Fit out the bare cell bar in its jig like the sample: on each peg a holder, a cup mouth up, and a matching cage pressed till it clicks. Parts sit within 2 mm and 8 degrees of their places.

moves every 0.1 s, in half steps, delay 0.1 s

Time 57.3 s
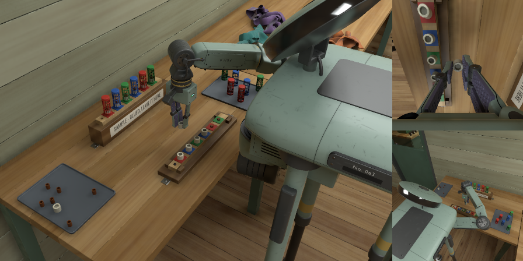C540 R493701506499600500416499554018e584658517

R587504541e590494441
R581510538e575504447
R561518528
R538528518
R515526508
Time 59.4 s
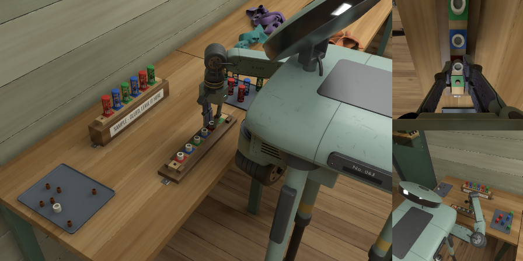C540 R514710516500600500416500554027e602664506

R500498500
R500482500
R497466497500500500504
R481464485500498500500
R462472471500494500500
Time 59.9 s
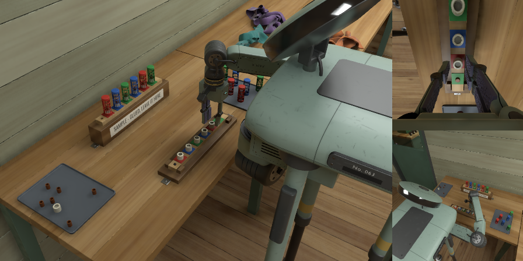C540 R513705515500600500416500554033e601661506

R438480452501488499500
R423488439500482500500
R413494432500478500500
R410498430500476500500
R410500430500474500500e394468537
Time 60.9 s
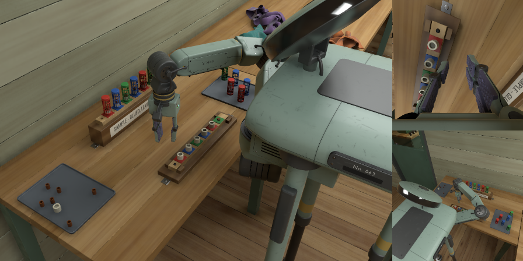C540 R471702483501600501401501516035e547650524

R411504431499468501500
R411504431499468501500
R411504431499466501500
R413504432500468503500
R411504431500468503500
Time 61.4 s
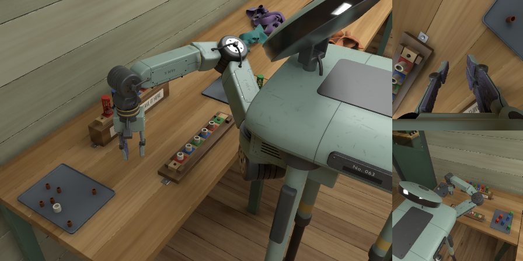C540 R448703465501600500401501487035e515650519

R412504434500470503500
R413504435499470501500
R415506436499472501500
R416506438500474503500
R419508438500476503500
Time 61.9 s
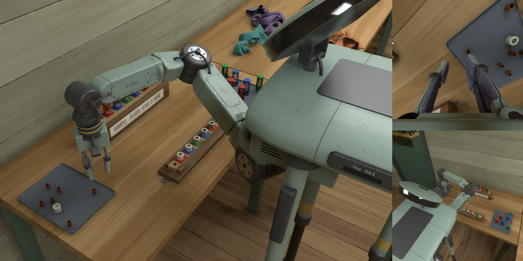C540 R425704447501600500408501461035e489652505

R422510440500478503500
R422512443500480503500
R429518450500484503500
R440524456499486501500
R460528472
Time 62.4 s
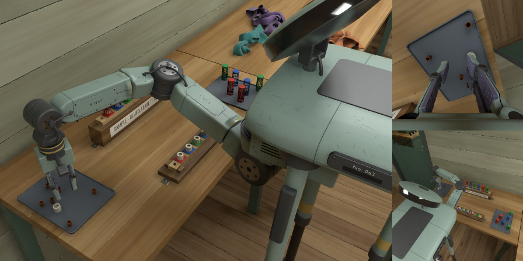C540 R406707431501600500416501445035e472656489

R480530490
R493522499501500501500
hold
hold
hold
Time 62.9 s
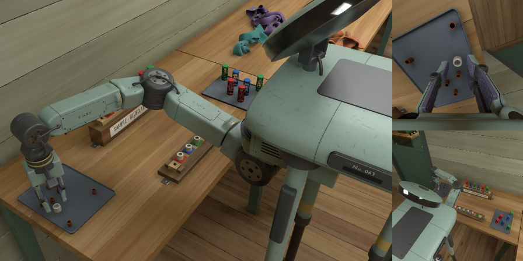C540 R402712429501600500418501443035e470658487

hold
hold
R500500503
hold
hold
hold
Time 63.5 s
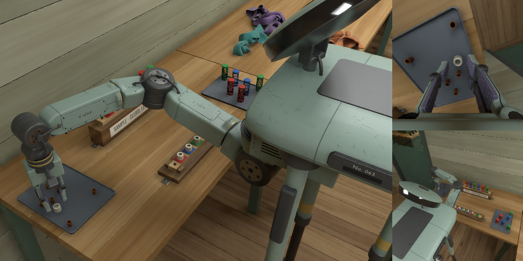C540 R402712429500600500418500443035e470658487

R500508500
R500518500499500501500
R500528500
R500530500
R501520499
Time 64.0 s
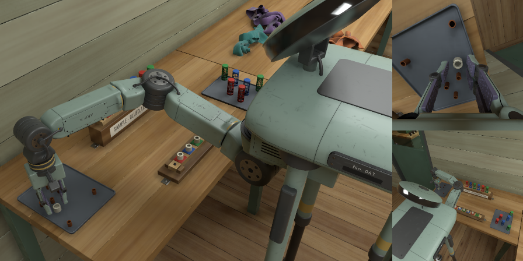C540 R402717429500600500418500443035e470661488

hold
hold
R499500501500500500478
hold
R500500500
hold
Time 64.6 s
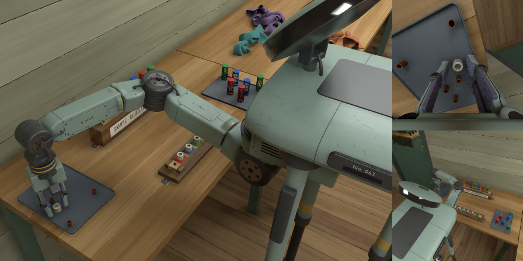C540 R402718429500600500418500443028e470661488

hold
hold
R500498500
R501482501500500500494
R504466504
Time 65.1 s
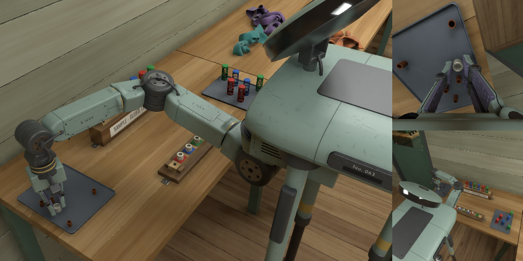C540 R402717429500600500418500443018e471660488

R521462516500502500500
R540468533500506500500
R561474552500512500500
R577478564500516497500
R586484569500520497500
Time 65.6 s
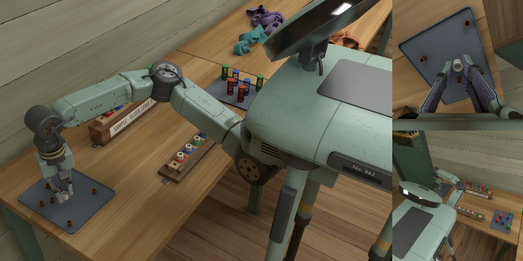C540 R412709437499600500415499448018e481655499

R587486573500522497500
R587488571500524497500
R586490569500526497500
R587494571500526497500
R584494571500526497500
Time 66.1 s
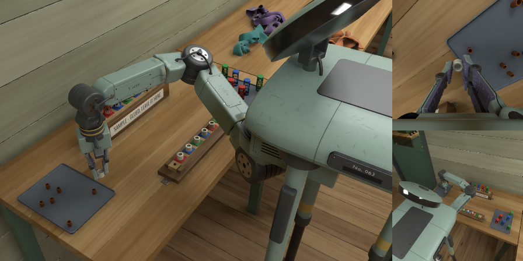C540 R434706455499600500406499467018e505652516

R587494573501530499500
R586492572501530499500
R587492573499530499500
R587492571499530499500e618498518
R587494571500530497500
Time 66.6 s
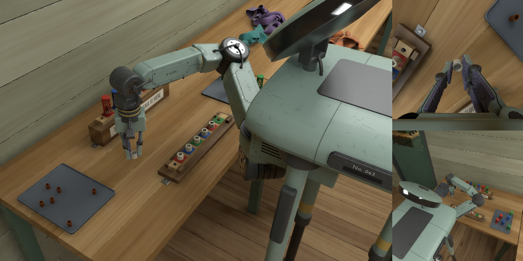C540 R457704474499600500400499492018e536652524

R584494571500530497500
R586494572500530497500
R586494572501530499500
R586492572501528499500
R586492572500528500500
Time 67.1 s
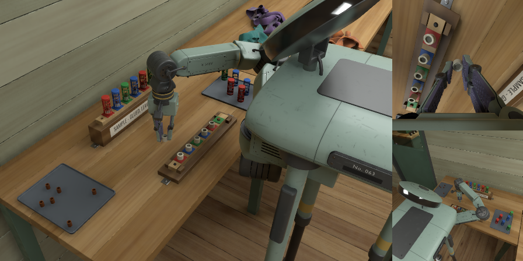C540 R479702493500600500402499519018e567655523

R584494571499528499500
R584496571500526497500
R580496567501522499500e590496451
R578498565501522499500e589478440
R575500563501520499500e572490447
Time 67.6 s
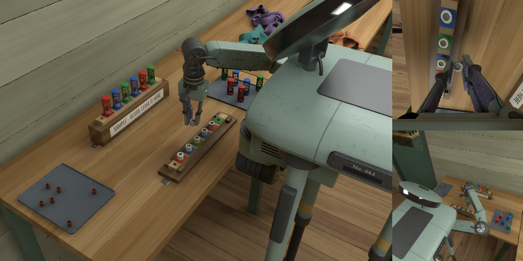C540 R501701511500600500409500541018e592657511

R573502560500518500500e563512457
R567508555500514500500e552510460
R558514547501512499500e542486457
R538524532501508499500e525486469
R518526516
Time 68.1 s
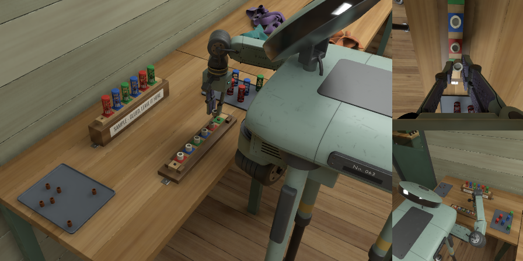C540 R519703525500600500416500554018e605657501

R506520505
hold
hold
hold
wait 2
R500504500
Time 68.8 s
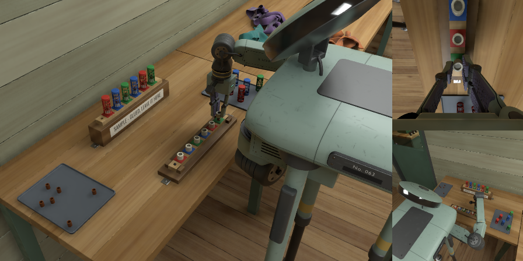C540 R520706526500600500416500554018e606658500

R500510500
R500512500
R500510500
R500510500
R500512500
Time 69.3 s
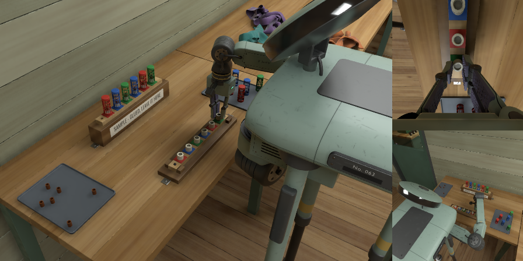C540 R520709526500600500416500554018e606659501

hold
hold
hold
R500500500500500500513
hold
hold
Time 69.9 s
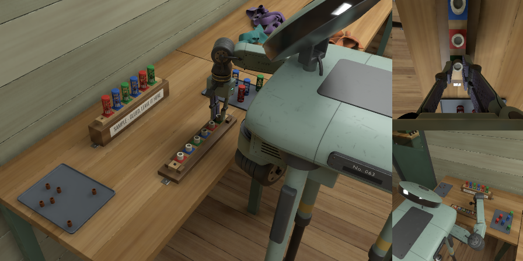C540 R520710526500600500416500554021e606660501

hold
hold
hold
R500490500
R500474500
R491464492500500500495
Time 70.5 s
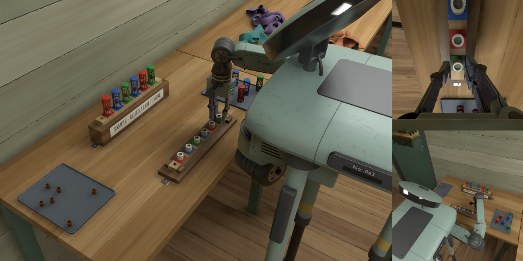C540 R520708526500600500416500554031e606659501

R476466479
R454476461
R433486445
R423492436
R420496431e432460533
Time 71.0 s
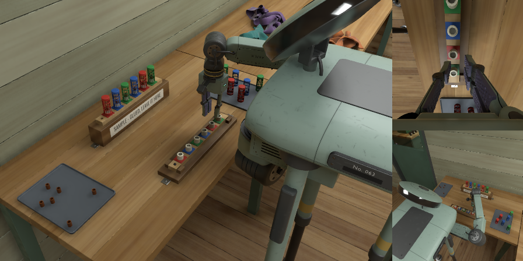C540 R509702517500600500416500554026e596651506

R417498428e421478542
R417500428e412500553
R416504429e405500549
R416504429e395506548
R417504431e393502538
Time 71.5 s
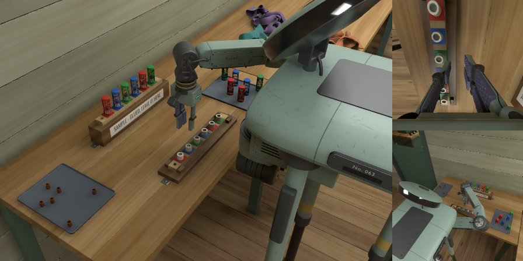C540 R487702498500600501416500554026e572648518

R417504431e384506533
R418504429e381508525
R418504429e383502513
R416504429e380506505
R417504431e377514499
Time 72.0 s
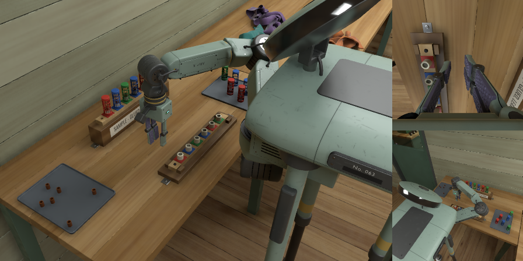C540 R466703480501600500416500554026e541649523

R417506431e383508489
R419506432
R421506432
R423506433e394522472
R425510437e398532470
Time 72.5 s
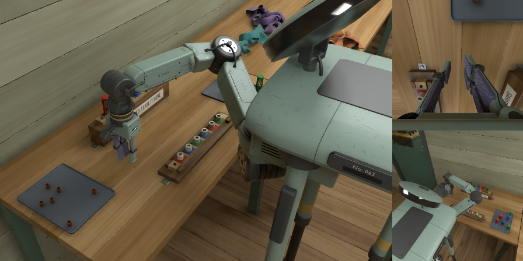C540 R444704461501600500416500554026e511650518

R429512441
R433516443
R439520448
R453526463
R473530479
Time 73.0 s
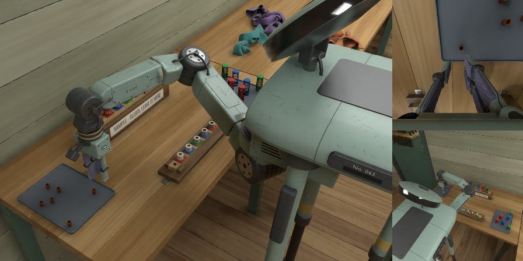C540 R427708447500600500416500554026e491654508

R490524493
R497514500
hold
hold
hold
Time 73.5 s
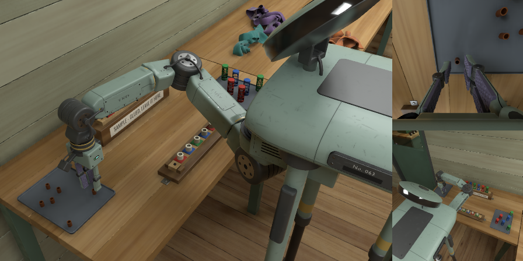C540 R425712445500600500416500554026e490655507

R501508499
R501518499
R500526500
R500526500
R500520500
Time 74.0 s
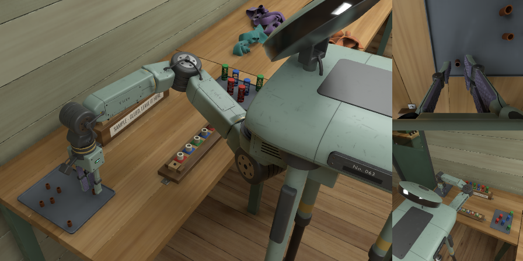C540 R425717445500600500416500554026e490657508

hold
hold
R500498500500500500481
hold
hold
hold
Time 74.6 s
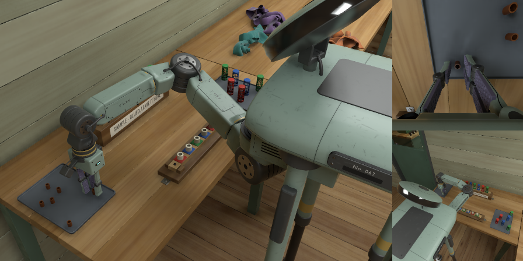C540 R425718445500600500416500554019e490658508

hold
hold
R503498500
R506482503500500500497
R516466509
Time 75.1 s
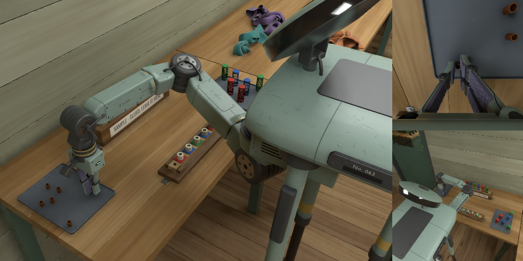C540 R425717445500600500416500554009e490657508

R542458522
R570460533
R589462542
R593468546
R592474545
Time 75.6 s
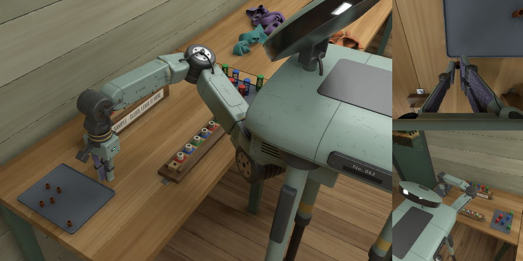C540 R440707452499600500416499554009e507652517

R584478541
R558486528
R539492519
R532494515
R539492519
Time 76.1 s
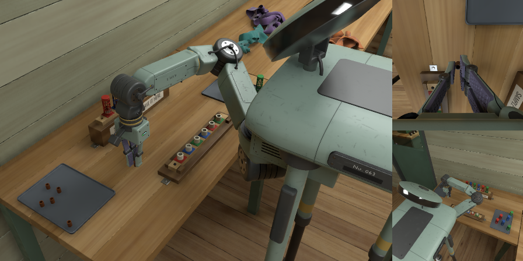C540 R457703460499600500416499554009e523652522

R557488530
R576484539
R586486542
R590488543
R583496540
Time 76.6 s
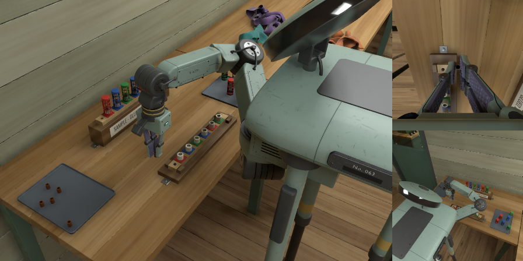C540 R474699469499600500416499554009e546656526

R573504536e603504490
R548518524e576496488
R525526511
R507520504
R501508501
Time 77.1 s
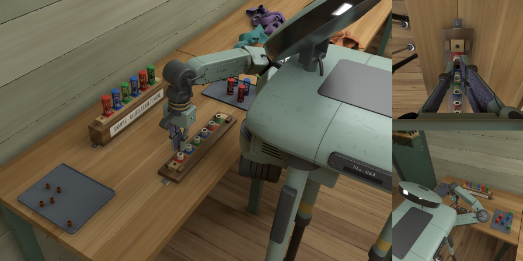C540 R488703475500600500416500554009e562658525

hold
hold
hold
R500504500
R499506499
R499508499
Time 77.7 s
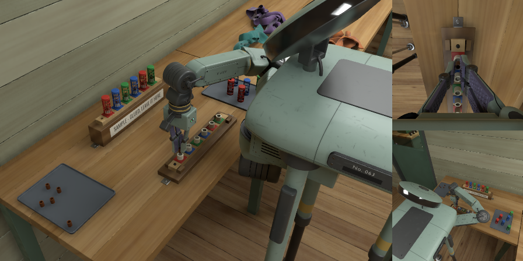C540 R488704475500600500416500554009e562659525

R500510500
R500510500
R500510500
R500508500
R500508500
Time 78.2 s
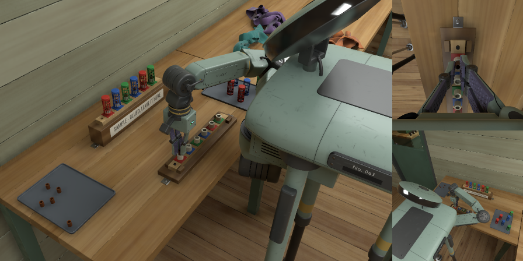C540 R488706475500600500416500554009e561660525

hold
R500502500
hold
hold
R500502500500500500514
hold
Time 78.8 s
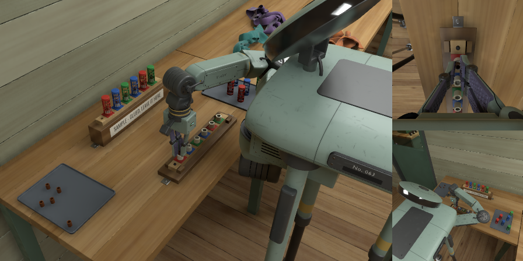C540 R488707475500600500416500554009e561660525

hold
hold
hold
hold
R500490500
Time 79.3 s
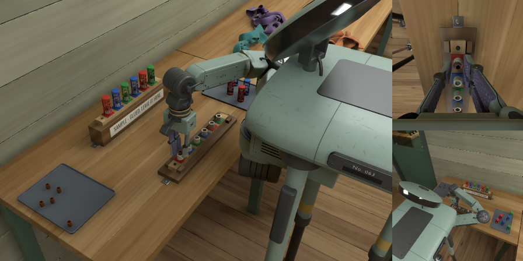C540 R488707475500600500416500554023e561660525

R500472500
R490464491500500500503
R470470476
R447480457
R428490443
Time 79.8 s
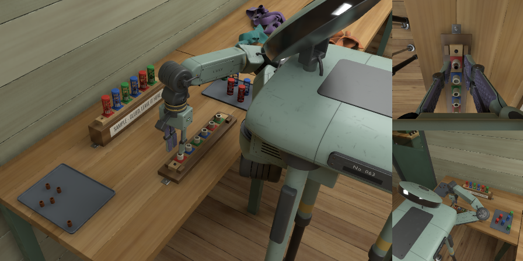C540 R482700470500600500416500554026e553653525

R417496433
R413500429e370478483
R411504428e364500480
R411506428e372500471
R413508429e376508464
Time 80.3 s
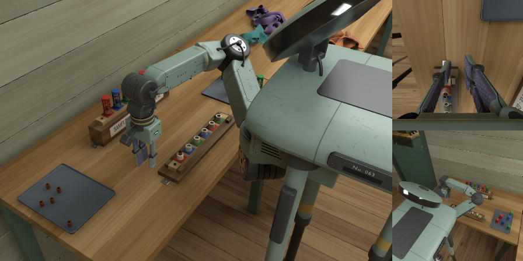C540 R459700452501600500416501554026e519648519

R413508429e380522459
R413510429e390518452
R414512431
R417510433
R419512435
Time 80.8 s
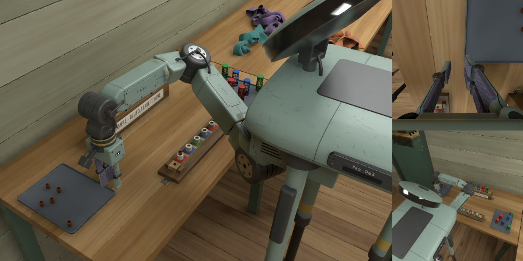C540 R437703434501600500416501554026e491650506

R422514438
R423516439
R428520443
R434524448
R450530460
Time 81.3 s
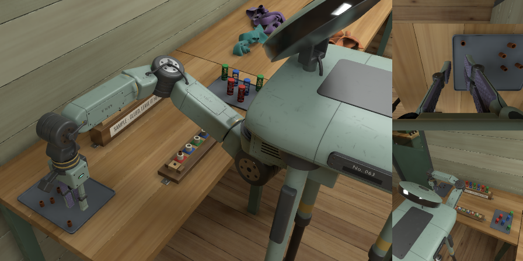C540 R418707419501600500416500554026e474652489

R472534477
R487530491
hold
hold
hold
